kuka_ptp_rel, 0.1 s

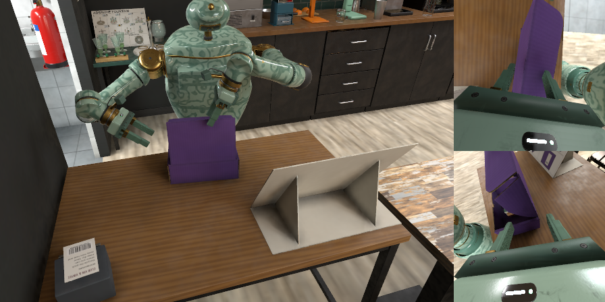R joints 58 53 -19 99 141 -104 -17, 544 -249 180, 14 81 -57, 99 -14 4, 68. L joints 108 15 -68 82 135 -105 9, 545 -37 237, -4 -48 -88, -100 6 1, 57. Torso joints 192. Base. Camera 1506 -111 739, -83 11 -55, 14 99 -1

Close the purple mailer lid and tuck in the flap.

L: PTP_REL {A1 -1.07, A2 1.24, A3 -0.40, A4 3.36, A5 -1.79, A6 1.35, A7 1.28}
L: GRIP(56.8)
